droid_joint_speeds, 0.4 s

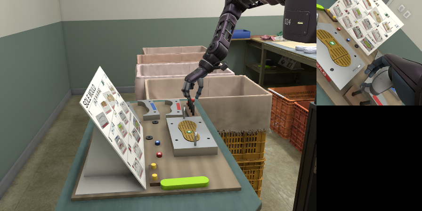R joints 35 86 -91 123 -12 -32 92, 329 -303 120, 6 2 -100, 99 16 6, 21, tips 12 23 104, 19 56 105, 5 56 105, -8 34 55, -18 33 50. Torso joints 810. Base. Camera 607 784 483, -12 -93 -34, -99 13 -2

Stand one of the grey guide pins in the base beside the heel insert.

[-0.06, -0.08, 0.00, -0.07, 0.13, -0.28, 0.23, 0.74, 0.000, 0.000, 0.000, 0.000, 0.000, 0.000, 0.000, 0.000, 0.000, 0.000, 0.000, 0.000, 0.000, 0.000, 0.000, 0.000, 0.000, 0.000, 0.000]
